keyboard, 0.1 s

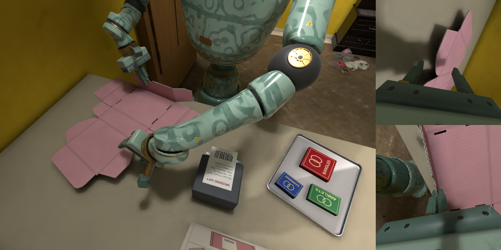R -185 474 568, 28 93 -22, -61 0 -80, 2. L -185 485 254, -67 70 27, -64 -72 27, 70. Base. Camera 546, -3 81 59, 100 3 0

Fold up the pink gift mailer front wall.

R> x2 L> a5 f2 w3
